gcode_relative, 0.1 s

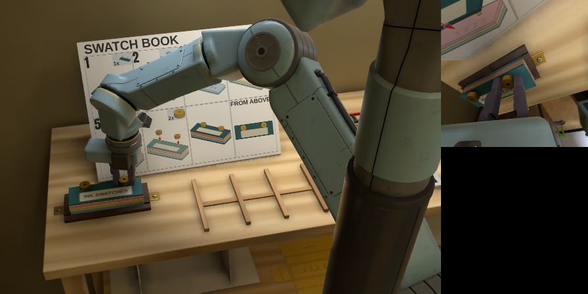R 555 346 52, 0 0 -100, -31 -95 0, 21. Base. Camera -272 338 763, 77 -17 -62, -22 -98 0

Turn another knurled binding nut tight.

G91 G1 X-0.2 Y1.2 Z-0.9 A0.1 B0.0 C-7.4 S13.8
